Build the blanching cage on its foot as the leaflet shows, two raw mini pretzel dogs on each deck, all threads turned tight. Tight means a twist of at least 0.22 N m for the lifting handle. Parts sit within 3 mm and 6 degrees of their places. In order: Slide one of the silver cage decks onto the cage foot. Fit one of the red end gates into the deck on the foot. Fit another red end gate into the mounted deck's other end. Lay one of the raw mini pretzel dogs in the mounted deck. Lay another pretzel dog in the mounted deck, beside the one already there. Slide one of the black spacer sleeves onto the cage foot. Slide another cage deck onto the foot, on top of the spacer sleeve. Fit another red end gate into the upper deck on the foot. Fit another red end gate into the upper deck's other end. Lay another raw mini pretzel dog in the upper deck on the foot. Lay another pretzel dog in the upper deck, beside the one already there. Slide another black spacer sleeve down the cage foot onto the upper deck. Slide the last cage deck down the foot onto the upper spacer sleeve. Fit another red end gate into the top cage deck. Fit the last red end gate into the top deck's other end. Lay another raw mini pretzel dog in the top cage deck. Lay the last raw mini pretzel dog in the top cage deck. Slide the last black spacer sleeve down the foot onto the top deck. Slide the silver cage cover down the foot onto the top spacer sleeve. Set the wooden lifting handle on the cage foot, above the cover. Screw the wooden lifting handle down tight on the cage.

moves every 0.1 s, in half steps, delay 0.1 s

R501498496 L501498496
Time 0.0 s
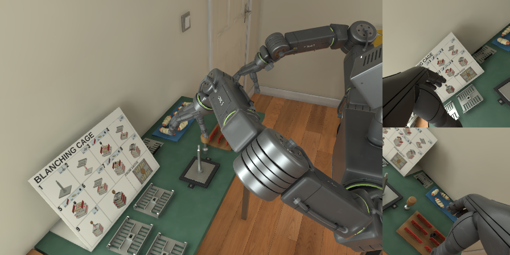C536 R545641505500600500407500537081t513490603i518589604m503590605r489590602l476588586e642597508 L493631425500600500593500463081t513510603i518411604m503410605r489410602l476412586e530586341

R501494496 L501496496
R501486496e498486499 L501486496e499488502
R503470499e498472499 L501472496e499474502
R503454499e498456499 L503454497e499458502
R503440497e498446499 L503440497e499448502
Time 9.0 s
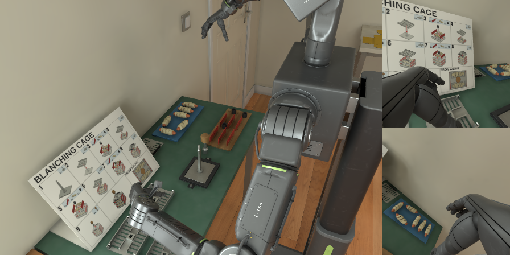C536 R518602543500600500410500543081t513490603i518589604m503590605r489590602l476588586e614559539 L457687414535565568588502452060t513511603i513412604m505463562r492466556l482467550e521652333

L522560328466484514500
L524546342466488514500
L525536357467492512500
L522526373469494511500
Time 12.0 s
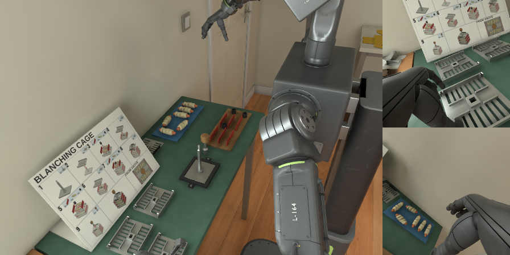C536 R518602543500600500410500543081t513490603i518589604m503590605r489590602l476588586e614559539 L465702364516591539592500462038t513496599i513428597m505463562r492466556l482467550e544636314

L509512518t501491497i501507498
L509512518t500494499i501506498r500500499l500500499
L509510518t499499500i500502500
L509510518t500498500i500502500
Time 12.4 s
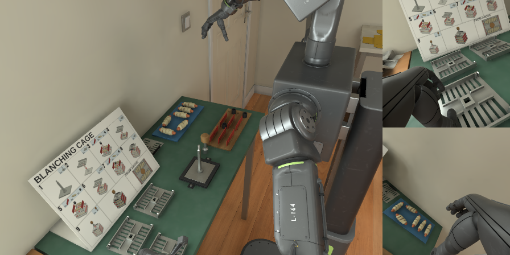C536 R518602543500600500410500543081t513490603i518589604m503590605r489590602l476588586e614559539 L466704367516591539592500462022t514485591i514437592m505463562r492466556l482467550e544637315

L511510518
L509512518
L509512518t500493498i501509497m500500499r500500499l500500499
L509512518t500499500i500501500m500501500r500500501l500500501
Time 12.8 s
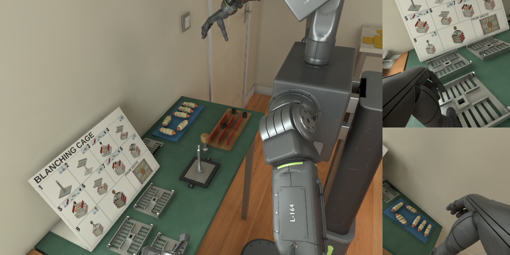C536 R518602543500600500410500543081t513490603i518589604m503590605r489590602l476588586e614559539 L467706370516591539592500462019t514483591i514439592m505463562r492466555l482467550e544638315

L509510518i500498500r500500501
L509512518i499496501m500500501
L510516516
L508522515
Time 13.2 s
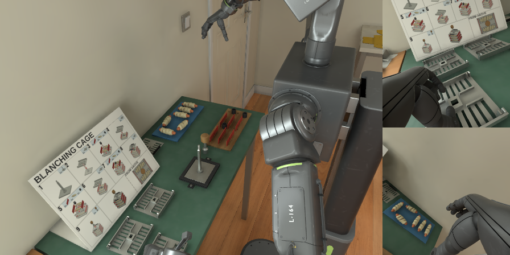C536 R518602543500600500410500543081t513490603i518589604m503590605r489590602l476588586e614559539 L468708373516591539593500462017t514481591i514440591m505464562r492466556l482467550e544639316

L505528510
L503532505
L504526501
hold
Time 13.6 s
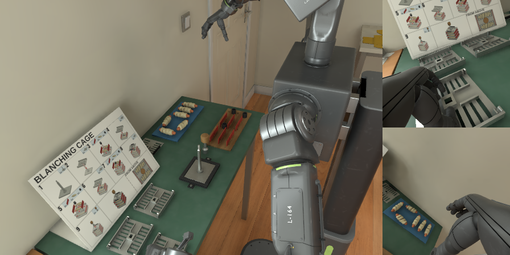C536 R518602543500600500410500543081t513490603i518589604m503590605r489590602l476588586e614559539 L469712375516591539592500462018t514482591i514440591m505463563r492466556l482467550e544642318

hold
hold
hold
Lt500497500i500502500
Lt500495500i500505500
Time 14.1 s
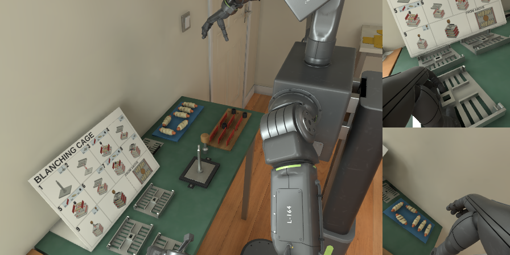C536 R518602543500600500410500543081t513490603i518589604m503590605r489590602l476588586e614559539 L469713375516591539593500462017t514482590i514440591m505463563r492466556l482467550e544643319

hold
Li500505500
Lt500498500i501505500
Li500501500
Lt499501499i500502499l501500499
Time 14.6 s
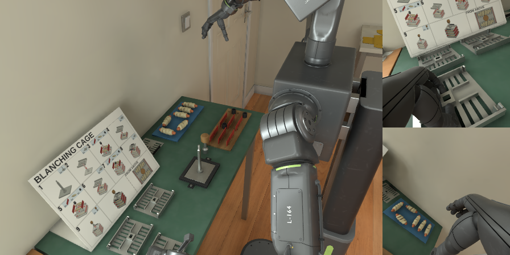C536 R518602543500600500410500543081t513490603i518589604m503590605r489590602l476588586e614559539 L469713375516591539593500462010t515477590i515445592m505463563r492466556l482467550e544643319

Lt500497499i501505498m500500498r500500498l501500498
Lt500494498i501508497m500500497
Lr500500498l500500498
L502498501t501492497i502508497m500500497r500500498l500500498
L504484506r500500498
L507466517t501492497m500500497r500500498l501500498
L516446547t500493498i500508497r500500498
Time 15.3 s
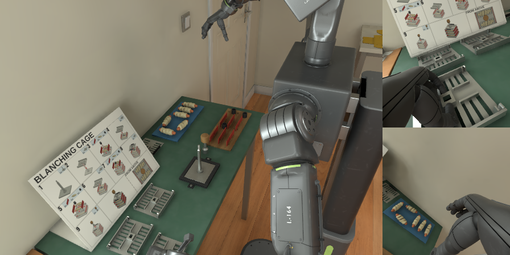C536 R518602543500600500410500543081t513490603i518589604m503590605r489590602l476588586e614559539 L469713375516591539592500462009t515477590i516446592m505463558r492466553l482467547e544643319

L525436579502502501500t500494498i500507497m500500497r500500498l500500498
L534432608r500500498l500500498
L536430621t501492497i502509496m500500498r500500498
L538428628500502500500m500499498r500499498l500499498
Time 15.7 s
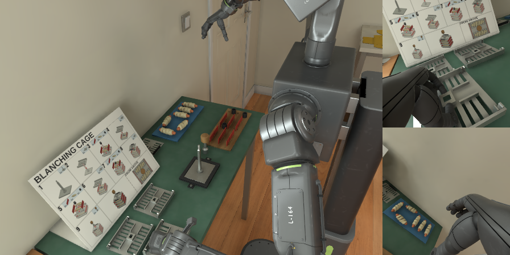C536 R518602542500600500410500543081t513490603i518589604m503590605r489590602l476588586e614559539 L472705385516591539592500461009t515476591i515446592m505463555r492466550l482467545e545643318

L536428629500504500500
L536426629r500499498
L535426627502504501500l500499499
L535424627
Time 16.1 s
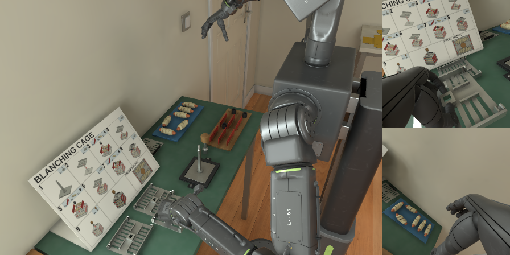C536 R518602543500600500410500543081t513490603i518589604m503590605r489590602l476588586e614559539 L478694405517591538592500460009t515477591i515446592m505462553r492465548l482466543e545652326

L535424627502504501500
L535424627r499499500
L533426624e422544592
L533434614e410524578
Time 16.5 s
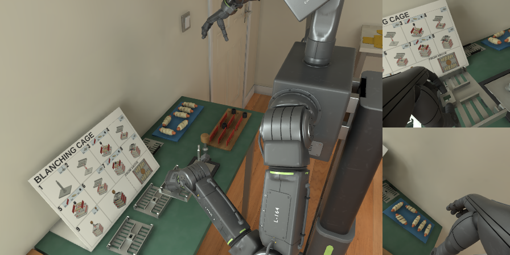C536 R518602543500600500410500543081t513490603i518589604m503590605r489590602l476588586e614559539 L483683425517591538591500459009t515477591i515447592m505462553r492465547l482465543e539662339

L528448595500502500500e408506558
L522466562e433498537
L513482532
L507492511503502499500
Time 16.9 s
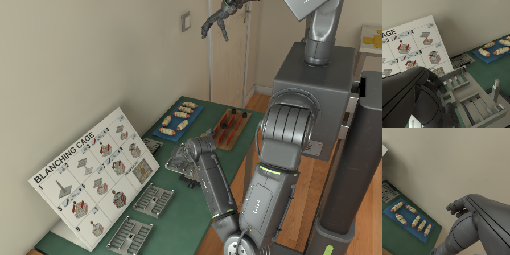C536 R518602543500600500410500543081t513490603i518589604m503590605r489590602l476588586e614559539 L488674442517591538591500458009t515477591i515446592m505462553r491464547l482465542e526665350

hold
L501500498
hold
hold
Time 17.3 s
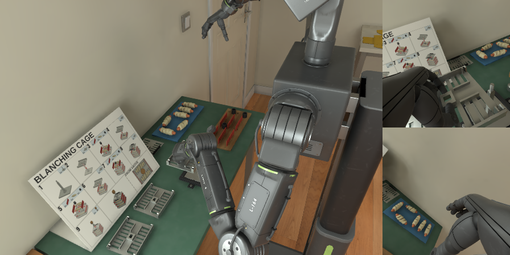C536 R518602543500600500410500543081t513490603i518589604m503590605r489590602l476588586e614559539 L488673443518591538590500457009t515477591i515446592m505462553r491464547l482465542e524665351

L521502540e476504530
L539506582e454508563
L552506612500498500500e427500583
L552508612e399476579
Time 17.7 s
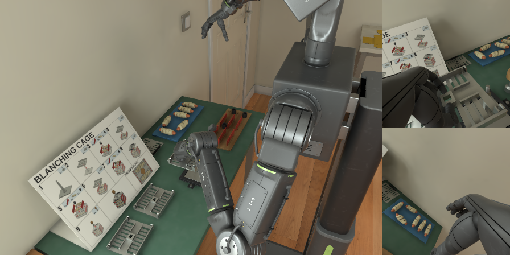C536 R518602543500600500410500543081t513490603i518589604m503590605r489590602l476588586e614559539 L490674448518590539590500457009t515477591i515446592m505462553r491464547l482465542e522666354

L540512584e414470558
L526518550e447478535
L513520523500500500500
L508520507
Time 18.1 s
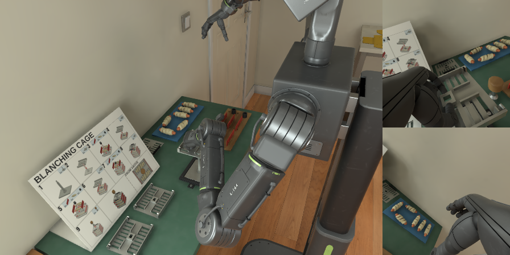C536 R518603543500600500410500543081t513490603i518589604m503590605r489590602l476588586e614559539 L497676463518591538591500458009t515477591i515446592m505462553r491464547l482465542e509663365

hold
hold
L501502498
hold
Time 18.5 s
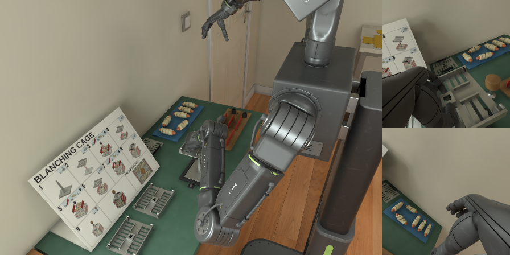C536 R518602543500600500410500543081t513490603i518589604m503590605r489590602l476588586e614559539 L498678464518591538591500458010t515477591i515446592m505462553r491464547l482465542e509663365

hold
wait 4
L499498496
hold
hold
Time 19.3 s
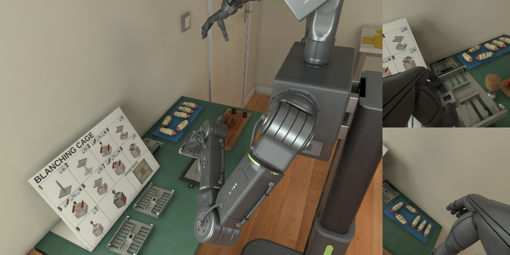C536 R518602543500600500410500543081t513490603i518589604m503590605r489590602l476588586e614559539 L498679464518591538591500458010t515477591i515446592m505462553r491464547l482465542e509663365

hold
hold
L501516496
L501536496
L501562496
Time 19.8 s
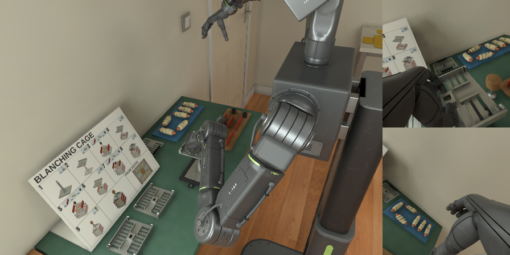C536 R518602543500600500410500543081t513490603i518589604m503590605r489590602l476588586e614559539 L497679464518591538591500458010t515477591i515446592m505462553r491464547l482465542e509663365

L501578498
L501594496
L501604496e528510486
L501604496e525510489
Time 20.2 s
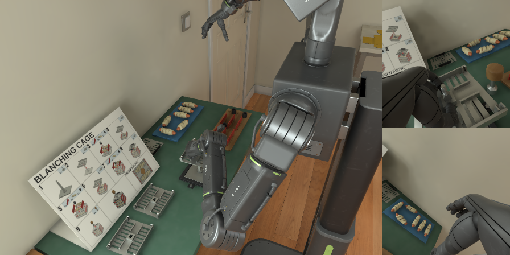C536 R518602543500600500410500543081t513490603i518589604m503590605r489590602l476588586e614559539 L498690464518591538591500458010t515477591i515447592m505462553r491464547l482465542e513665363

L501596496e523510495
L501578496e520510498
L501556496e515508501
L501532496e508504501
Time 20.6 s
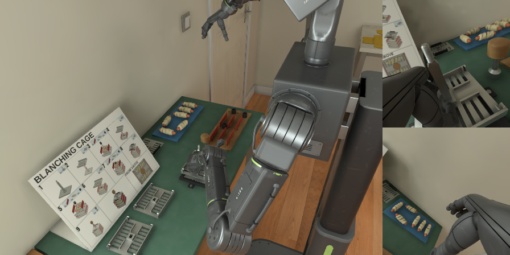C536 R518602543500600500410500543081t513490603i518589604m503590605r489590602l476588586e614559539 L498705464518591538591499458010t515477591i515447592m505462553r491464547l482465542e517666362

hold
hold
Lt502492497
hold
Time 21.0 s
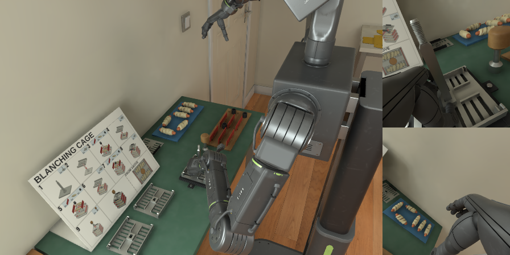C536 R518602543500600500410500543081t513490603i518589604m503590605r489590602l476588586e614559539 L498709464518591538591500458010t515477591i515447592m505462553r491464547l482465542e518667362

hold
hold
Ri501500500r500493501l500499501
Rm501500500r500468497l501483506
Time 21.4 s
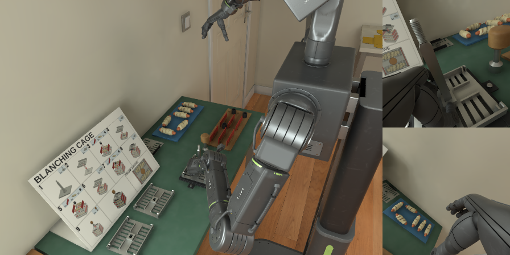C536 R518602543500600500410500543081t513490603i518589604m503590605r489590602l476588586e614559539 L498709464518591538591500458010t516477591i515447592m505462553r491464547l482465542e518667362

Ri502500500m502500500r501447475l505456499
Rr502455458l506448476
Rr501478462l504466460
hold
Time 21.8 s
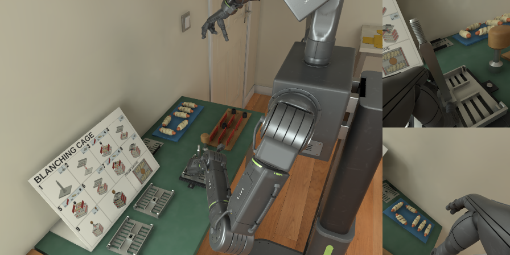C536 R518602543500600500410500543081t513490603i520589604m505590605r491537579l481544584e614559539 L498709464518591538591500458010t516477591i515447592m505462553r491464547l482465542e518667362

Rl500501485
Rr501500498l500500496
Rr501500498l500500498 Lt500496498i500504498
Rr500501496 Lt499500500i500501500
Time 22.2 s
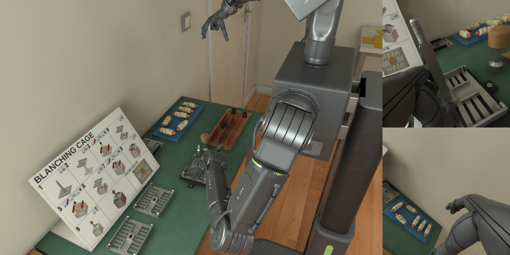C536 R518602543500600500410500543081t513489603i520589604m505590605r492533559l482533551e614559539 L498709464518591538591500458010t516477591i515447592m505462553r491464547l482465542e518667362

L501498498t500501500i500499500
Lt500502500i500498500
L499492497t500503500i500498500
L501480498t500503500i500497500
L497466491t499505500i499494500m500501503r500500501l500501503
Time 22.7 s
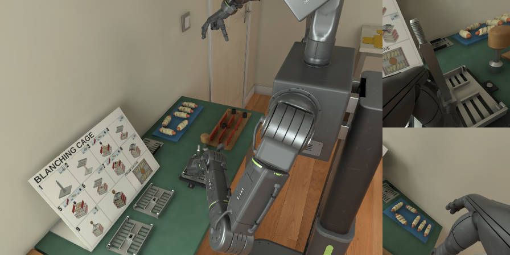C536 R518602543500600500410500543081t513489603i520589604m505590605r492534555l482533550e614559539 L498709464518591538591500458013t516479591i515444592m505462553r491464547l482465542e518667362

L494454481t498502500i499495500m500501506r500502505
L478448459501502503500m500501506l501502505
L457444431500506506500m500500505r500501502l500500503
L437444410499510510500m500500504r500500502l500500502e453432411
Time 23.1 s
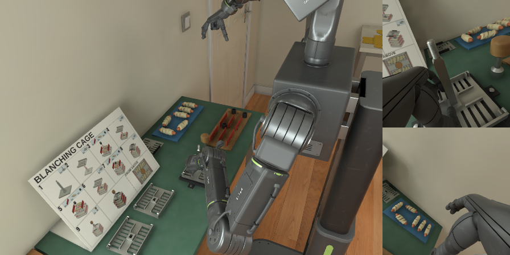C536 R518602543500600500410500543081t513489603i520589604m505590605r491534555l482533550e614559539 L496703462518591538591500458018t514482591i514439592m505464558r491466551l482466546e516665359

L424444398500514513500l500500501e449414399
L419444394500516513500r501501502l500500501
L416442395499516515500r500500502l501500501
L414440396499516515500r500500502
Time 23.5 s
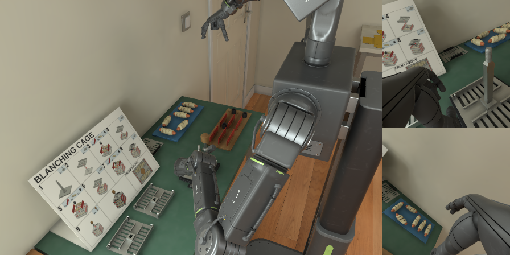C536 R518602543500600500410500543081t513489603i520589604m505590605r491534555l482533550e614559539 L486695448514592537588505453018t514482591i514439592m505464562r491466553l481467548e509654345

L413438398499516515500
L419442406500514513500l500500501
L426448417501510509500
L444462438500506506500l500501501
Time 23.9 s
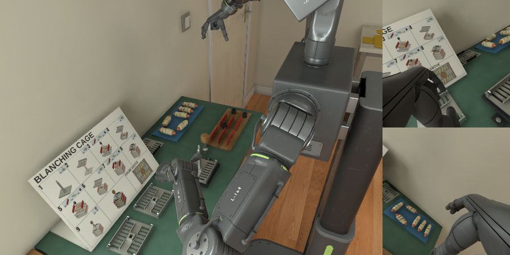C536 R518602543500600500410500543081t513489603i520589604m505590605r491534555l482533550e614559539 L472686432511593535583512445018t514482591i514439592m505464562r492466555l482466549e505636331

L466476462
L485488482
hold
hold
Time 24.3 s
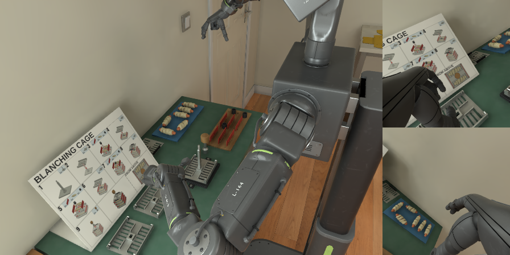C536 R518602543500600500410500543081t513489603i520589604m505590605r491534555l482533550e614559539 L464681424509593535581514443018t514482591i514439592m505464562r492466555l482467550e504627326

hold
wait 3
L504500501
hold
hold
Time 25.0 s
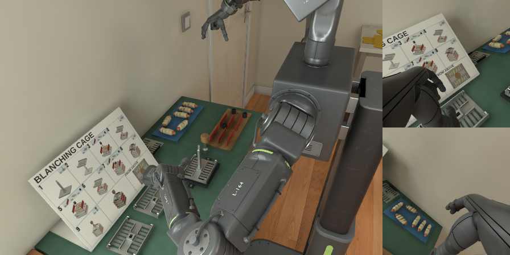C536 R518602543500600500410500543081t513489603i520589604m505590605r491534555l482533550e614559539 L464681424509593535581514443018t514482591i514439592m505464562r492466555l482467550e504627326

L503500499
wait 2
R501500498497500501500
R500504494491504503500
R499514485473510506500
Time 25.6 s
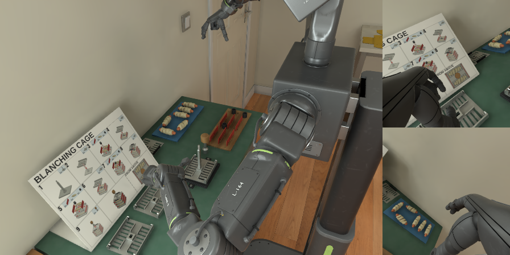C536 R518602543500600499410500543081t513489603i520589604m505590605r491534555l482533550e614559539 L465681424509593535581514443018t514482591i514439592m505464562r492466555l482467550e504627326

R495522471450518511500e506524513
R491528457425528518500e509536518
R484528446400538522500e513552523
R477522442374552524500e516568528
